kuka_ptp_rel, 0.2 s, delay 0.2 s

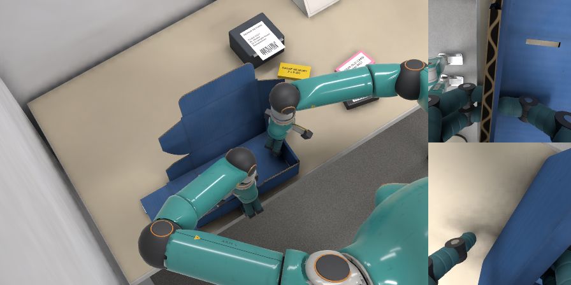R joints 86 20 -64 77 -114 91 132, 500 42 825, 7 1 -100, -48 87 -3, 40, tips 0 -36 145, 12 27 149, -12 14 147. L joints 89 67 -91 116 -101 67 71, 412 210 799, 1 1 -100, 100 1 1, 0, tips 0 6 126, 12 -10 128, -12 -11 128. Torso joints 451. Base. Camera -159 493 2315, 44 -18 -88, -52 -85 -9

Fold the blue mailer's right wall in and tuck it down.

R: PTP_REL {A1 -2.28, A2 3.08, A3 1.06, A4 6.02, A5 -2.64, A6 -3.24, A7 3.67}
R: GRIP(37.6)
R: SET_middle({middle_x 0.0, middle_y -2.6, middle_z -1.7})
L: PTP_REL {A1 0.14, A2 0.05, A3 0.10, A4 0.01, A5 0.19, A6 0.16, A7 -0.07}
